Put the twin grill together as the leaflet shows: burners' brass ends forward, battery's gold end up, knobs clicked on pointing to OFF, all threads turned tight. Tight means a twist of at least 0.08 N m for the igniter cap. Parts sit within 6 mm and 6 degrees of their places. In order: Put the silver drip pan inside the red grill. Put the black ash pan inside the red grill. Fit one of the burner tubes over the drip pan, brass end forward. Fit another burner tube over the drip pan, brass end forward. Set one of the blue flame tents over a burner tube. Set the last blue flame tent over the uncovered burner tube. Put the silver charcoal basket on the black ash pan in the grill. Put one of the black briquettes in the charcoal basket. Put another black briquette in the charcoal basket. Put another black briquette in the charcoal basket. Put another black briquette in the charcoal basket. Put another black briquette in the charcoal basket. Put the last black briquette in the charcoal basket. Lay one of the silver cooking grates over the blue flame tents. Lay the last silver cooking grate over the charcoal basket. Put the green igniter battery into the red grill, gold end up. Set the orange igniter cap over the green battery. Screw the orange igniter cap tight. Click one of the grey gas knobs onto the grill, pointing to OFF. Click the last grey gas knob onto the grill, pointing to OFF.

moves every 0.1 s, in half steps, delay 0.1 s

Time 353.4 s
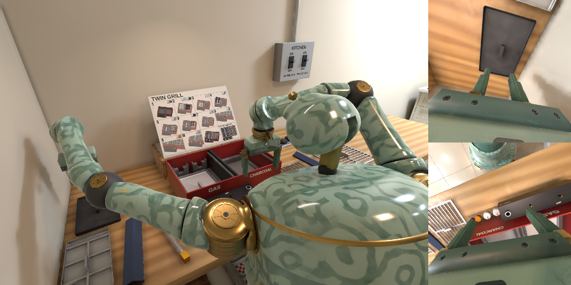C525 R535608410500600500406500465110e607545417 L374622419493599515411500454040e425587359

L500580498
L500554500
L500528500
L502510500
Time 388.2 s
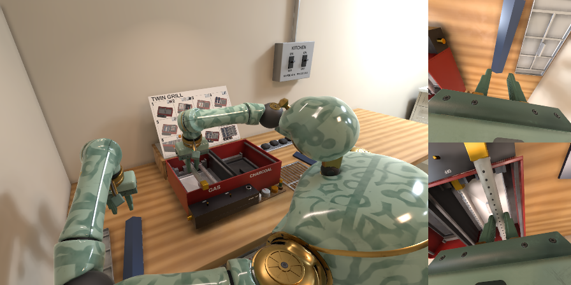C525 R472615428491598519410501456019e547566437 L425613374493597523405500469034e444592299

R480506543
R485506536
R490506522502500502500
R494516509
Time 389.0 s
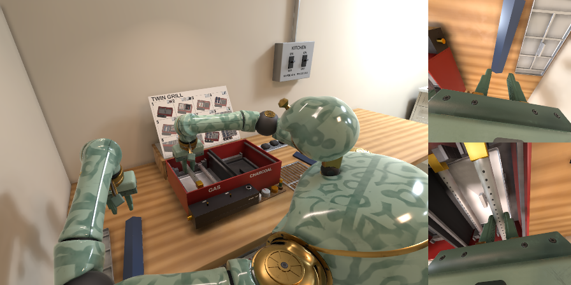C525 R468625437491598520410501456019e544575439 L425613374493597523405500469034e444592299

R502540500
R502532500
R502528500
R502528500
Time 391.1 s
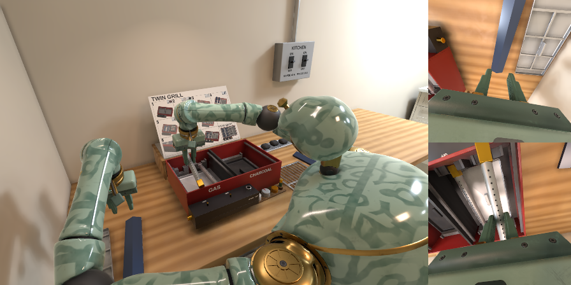C525 R471613433494599515410501457019e546567436 L425613375493597523405500469034e444592299

R514532458
R511518463
R508510468491498498500
hold
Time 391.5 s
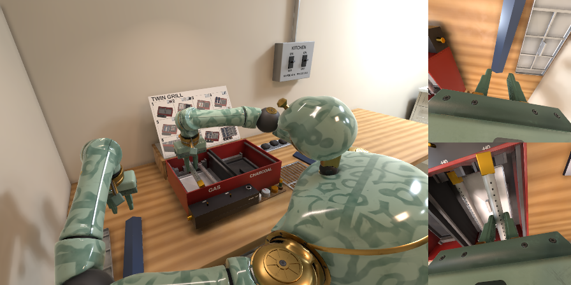C525 R471617432495599513410501456020e546569438 L425613375493597523405500469034e444592299

hold
hold
R508502470
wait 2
R502500481
R496500493
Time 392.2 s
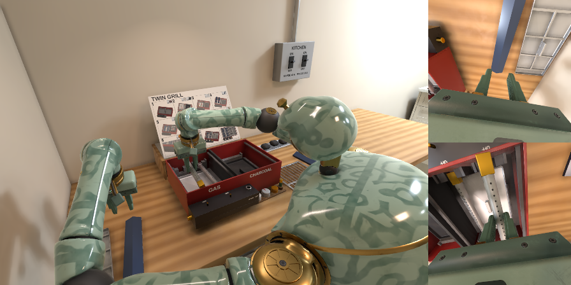C525 R471617432495599513410501456019e545570437 L425613375493597523405500469034e444592299

R496494499485500507500
R495492503479498517500
R497490507473498520500
R497488505474498522500
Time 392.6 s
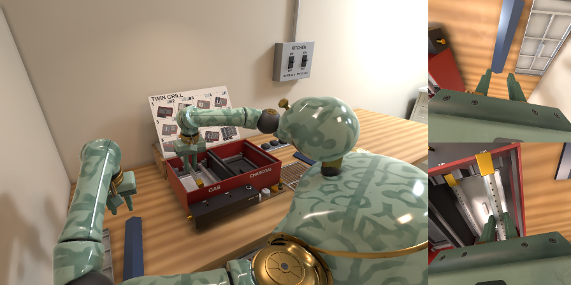C525 R470616432488599501411490455019e549573443 L425613374493597523405500469034e444592299

R498492502481500518500
R500494500488500511500
hold
hold
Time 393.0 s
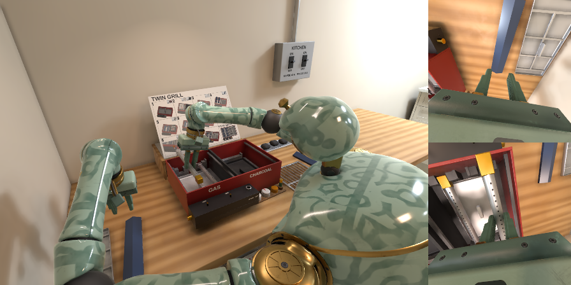C525 R469615432478597487414474457019e553575448 L425613374493597523405500469034e444592299

hold
R502496500
hold
hold
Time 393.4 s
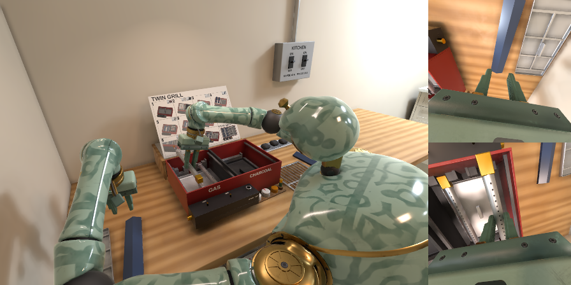C525 R469615432478597487413474457019e553575448 L425613374493597523405500469034e444592299

hold
R502516500
R502536500
R502550498
R502556500
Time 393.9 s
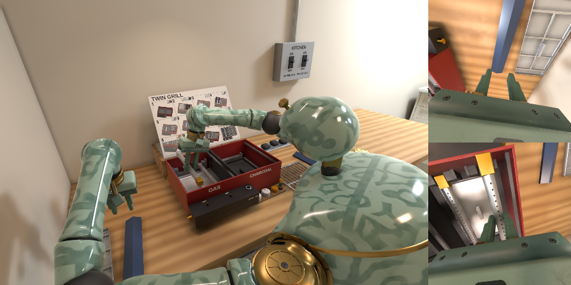C525 R470620433478597488413474457019e553579450 L425613374493597523405500469034e444592299

R502548500
R502532500
R502514498
R502502500
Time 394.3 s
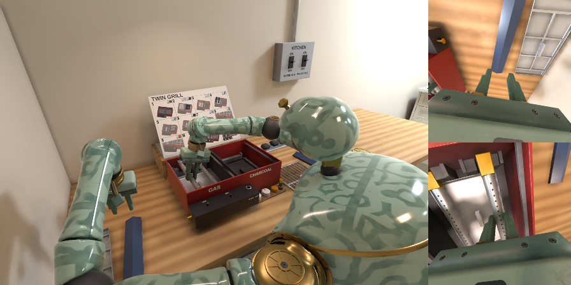C525 R470630432478597487414474457019e554583451 L425613374493597523405500469034e444592299

hold
hold
hold
R500500498500498500500
R502500498498498500500
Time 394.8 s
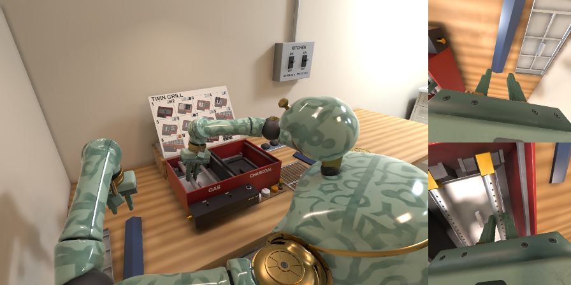C525 R470630432478597487414474456019e553584451 L425613374493597523405500469034e444592299

R502502498
R502504500
R502508500
R502508500
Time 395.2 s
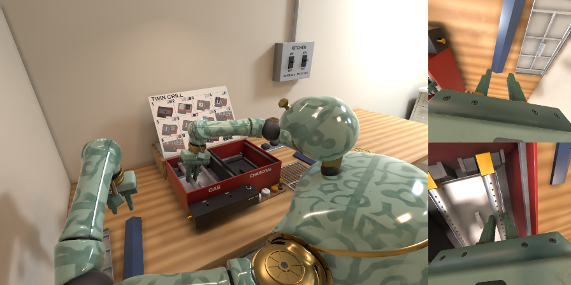C525 R470632432478596486414474456019e554585452 L425613374493597523405500469034e444592299

R502508498
R500508498
R500510500
R502510500
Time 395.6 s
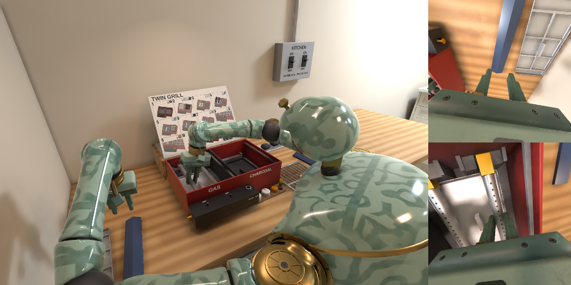C525 R470634432478596486414474456019e554586452 L425613374493597523405500469034e444592299

R502508500
R502508498
R502510498
R500510500
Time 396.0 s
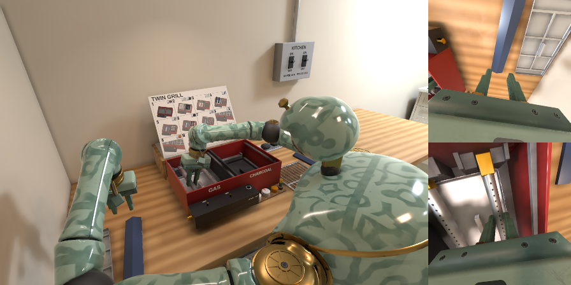C525 R470637432478596486414474456019e554588452 L425613374493597523405500469034e444592299

R500508500
R502506500
R502504500
R502502500
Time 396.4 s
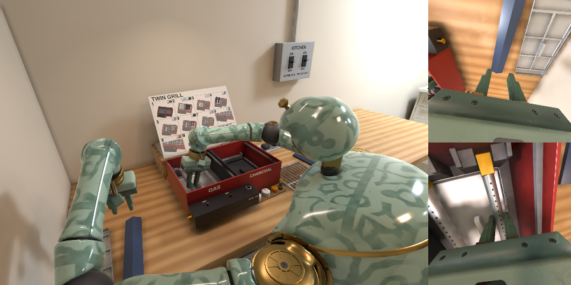C525 R470638432478596486414474457019e554589452 L425613374493597523405500469034e444592299

hold
hold
R502502498502500502515
hold
R500500500
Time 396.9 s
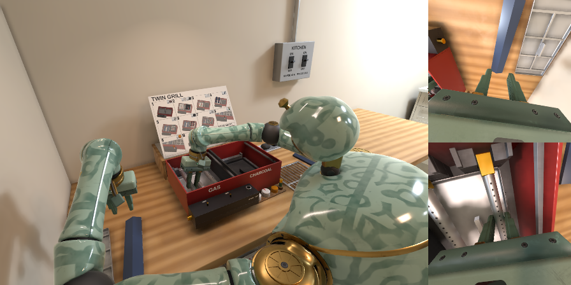C525 R470639432477596486414474456034e554589452 L425613374493597523405500469034e444592299

hold
R500490500 L502504500500500500540
R502474500 L504516497500500500540
R502450500 L504534497500500500538
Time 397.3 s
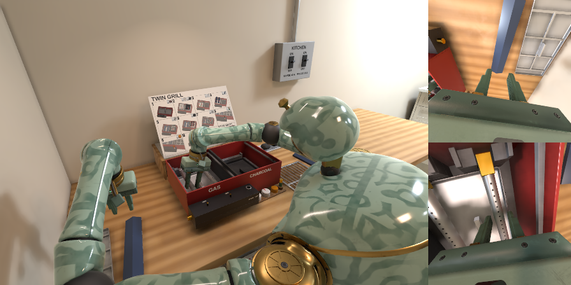C525 R470637432477596487414474456034e554588452 L425614374493597523405500469055e444593299

R502426498 L505552497
R502412498 L507558496
R504406501 L505556495
R531422510502500498500 L503546495
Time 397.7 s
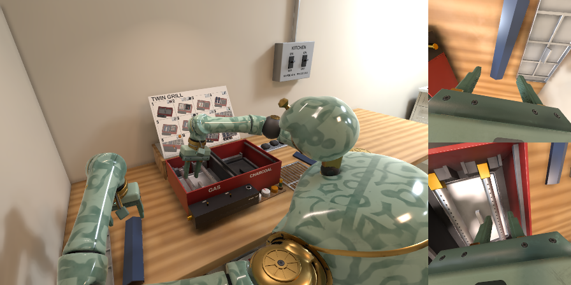C525 R470618432477596487414474456034e554578450 L426627373493597523405500469078e445599295

R573454526503500493500 L504530497
R604480538504500491500 L504514501
R617492544504498489500 L504506501
R619498543505498487500
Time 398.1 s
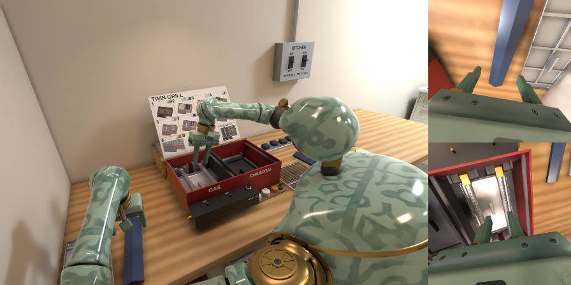C525 R486612439481598490413478456034e570572459 L427631373493597523405500469078e445602294

R619500541505500487500
R619500541506500489500
R619500543504500487500
R617500542504500487500
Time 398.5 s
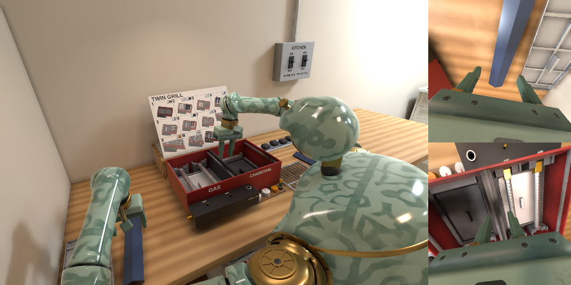C525 R515611450490599495412488454034e591571466 L427632373493597523405500469078e445602294

R617500542505500487500
R610500539506500489500
R594500532504500489500
R570500525502500491500
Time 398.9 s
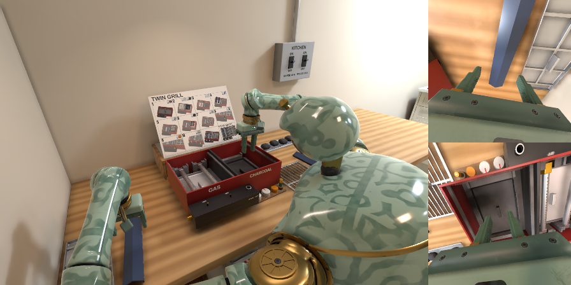C525 R538611458496600499411496454034e611571468 L427631373493597523405500469078e445602294

R546500517503500493500
R526500509
R511500502
hold
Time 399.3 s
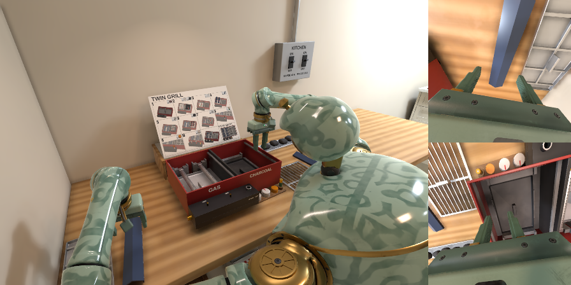C525 R544611461499600500411499454034e616572467 L427632373493597523405500469078e445602294

hold
R502500500
L502506498
L499520496
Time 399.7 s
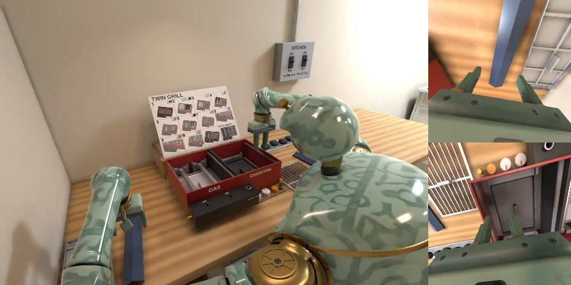C525 R545611461499600500411499454034e616572467 L427632373493597523405500469078e445602294

L497538495502500500500
L496554493
L497560495
L500556500
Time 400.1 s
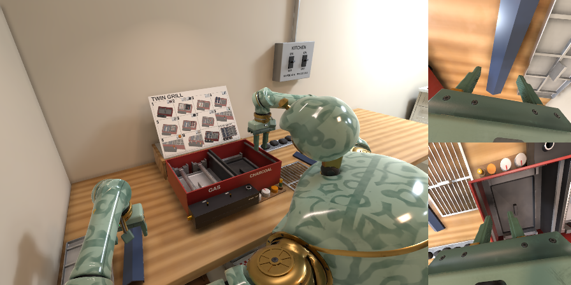C525 R545611461499600500411499454034e616572467 L426643372493597523405501469078e446608291

L501544504
L501530504
L500518500
L500508500
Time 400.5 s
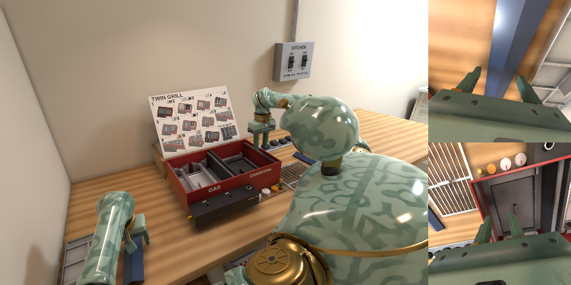C525 R545611461499600500411499454034e616572467 L426651373493597523405500470078e447611291

L500502500500498500460
L500498500500500500460
L502498498500500500460
L502498500500500502490
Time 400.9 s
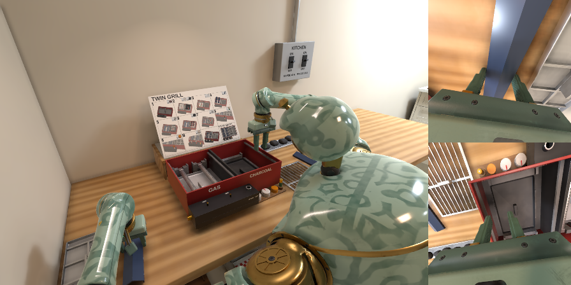C525 R545611461499600500411499454034e616572467 L426651373493597523405500469055e447611291

L500498500500500502490
L500498500500500500490
hold
hold
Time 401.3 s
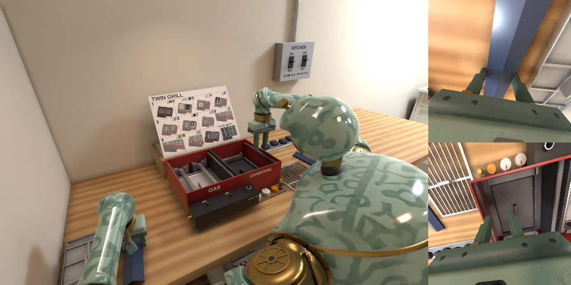C525 R545611461499600500411499454034e616572467 L426651373493597523405500469055e447611291

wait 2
L502480498
L502458498
L502436500
L502418500
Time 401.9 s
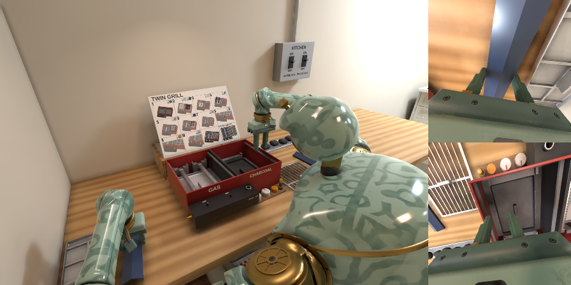C525 R545611461499600500411500454034e616572467 L426645373493597523405500469055e446607292

L502408502
L507404507
L527404523
L552412545500498500500
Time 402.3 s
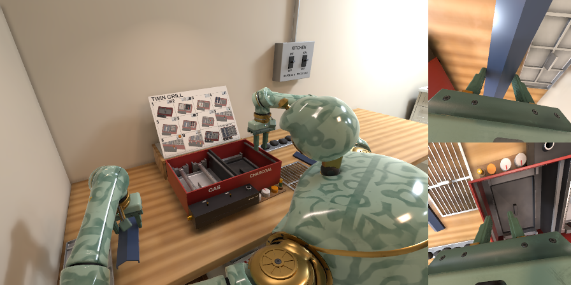C525 R544611461500600500411500454034e616572467 L427625374493597523405500469055e444597297

L574440565500496500500
L589472578500494500500e501474575
L594490583500494500500e505482585
L596496583500496500500e512482587
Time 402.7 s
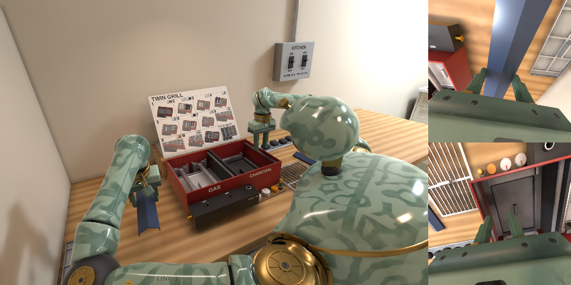C525 R545611461500600500411500454034e616572467 L444615389491597523406500465055e444589314

L596498583500496500500e518480588
L596496581502494498500e525480591
L596498581502494498500
L597498585502494500500
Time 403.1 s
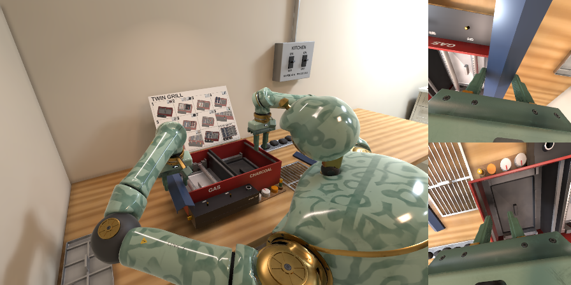C525 R544611461500600500411500454034e616572467 L467615410491597522408500460055e450585334

L597498585502496500500
L594496581502496500500e559488592
L584498571502496500500
L569498559502496500500
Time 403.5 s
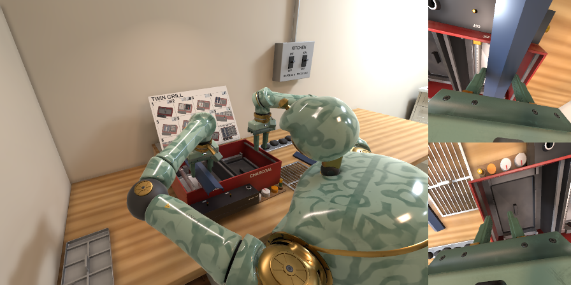C525 R545611461500600500411500454034e616571467 L487614428489597521410500457055e463580354

L547498541
L527498523502498500500
L512498510
L505498503
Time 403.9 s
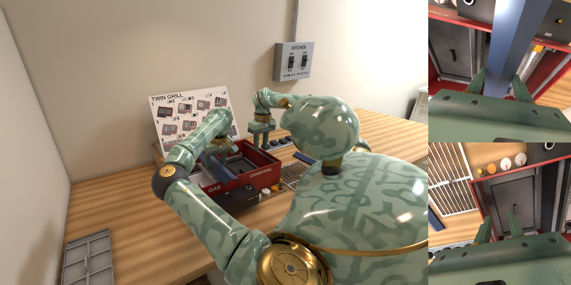C525 R545611461500600500411500454034e616571467 L494614435489597522411500455055e469579361

L502498502
hold
hold
hold
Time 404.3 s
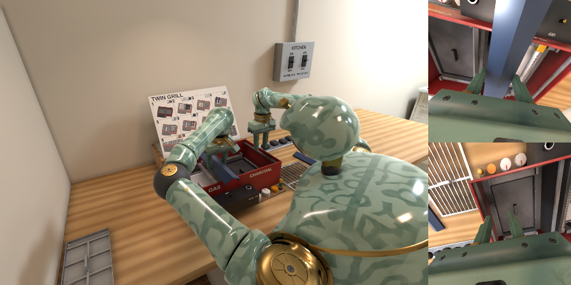C525 R545611461499600500411499454034e616571467 L494614435489597522411500455055e469579361

hold
L493500514
L484502530
L477504546
L472504555502500502500
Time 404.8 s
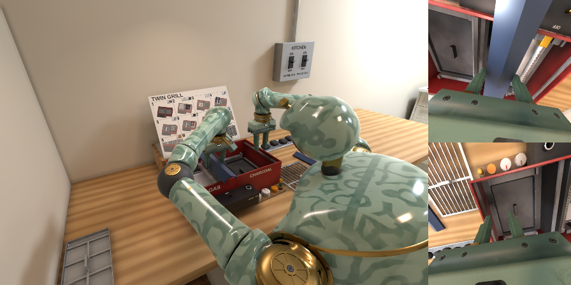C525 R545611461499600500411500454034e616571467 L491615441489597521411500455055e473581365

L477504546
L483504528503500504500
L492512512
L498524502
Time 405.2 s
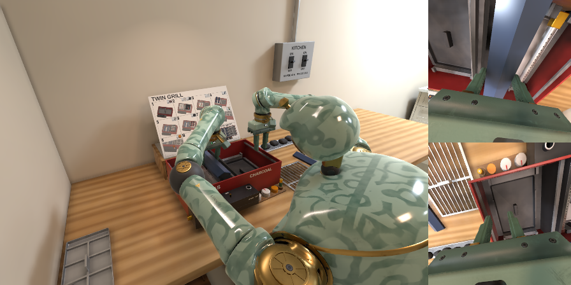C525 R545611461499600500411500454034e616571467 L487617448488597522411499455055e477583369

L500538500
L500548500
L502544500
L502534498
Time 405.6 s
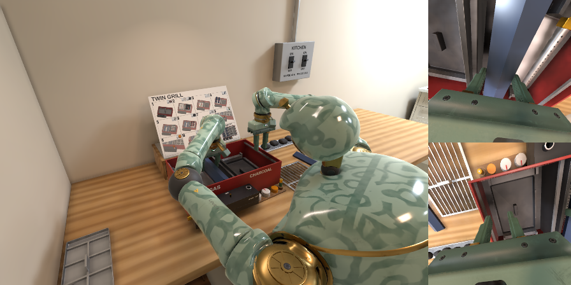C525 R545611461499600500411499454034e616571467 L487627449488597522411499455055e476589368

L502524498
L502518498
L502508498
hold
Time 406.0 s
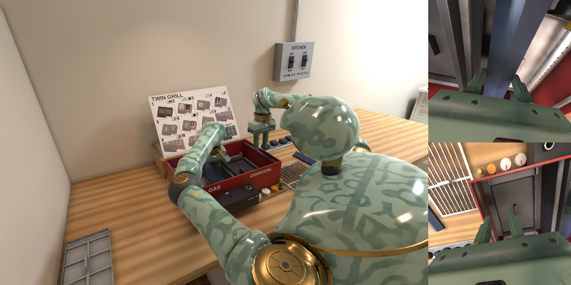C525 R545611461499600500411499454034e616571467 L487632449488597522411499455055e475592368

hold
L500498500500500500510
L500498500500500500508
hold
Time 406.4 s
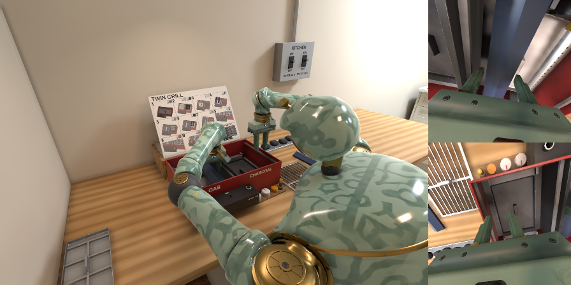C525 R545611461499600500411499454034e616571467 L487632449488597522411499455063e475592368

hold
R511500502500500500540 L502490498
R526506507502500500540 L502472498
R548512517504500501528 L502446500
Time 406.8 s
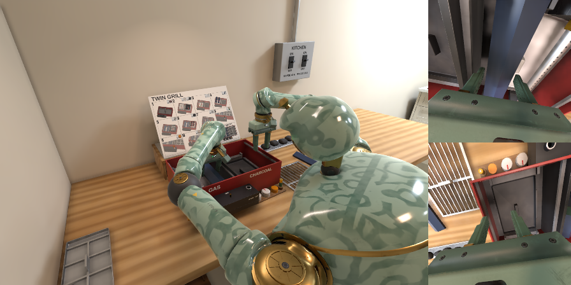C525 R547612462500600500411500454074e618572467 L487629448488597522411499455063e475590368

R573518526507500503500 L500422500
R594522532507498505500 L498404492498500500500
R608526537507498505500 L494392479
R614528540509500504500 L480402453498500498500
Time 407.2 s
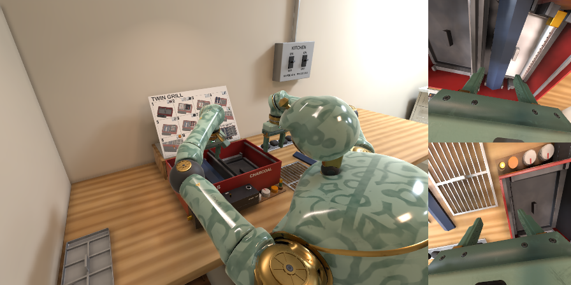C525 R570618471495600506412499453077e639582463 L486606445488597522411499455063e478578368

R614528540511500504500 L465430419493500497500
R614528540511498502500 L454458395491500496500
R615530542509498502500 L450482382491500494500e421490414
R615530542509500504500 L449498380489500494500
